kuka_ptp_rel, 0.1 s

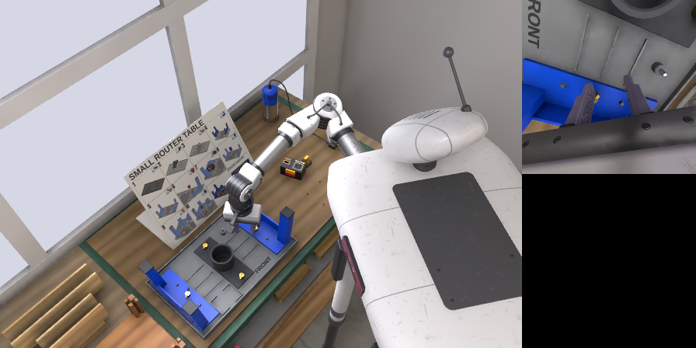R joints -11 107 -93 118 -76 79 -33, 383 402 61, 0 0 -100, 33 94 0, 42. Torso joints 618. Base. Camera -457 456 1392, 62 -9 -78, -19 -98 -4

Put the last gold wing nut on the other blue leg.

PTP_REL {A1 0.80, A2 -0.14, A3 -0.02, A4 -0.66, A5 -0.02, A6 0.18, A7 -1.43}
GRIP(41.7)
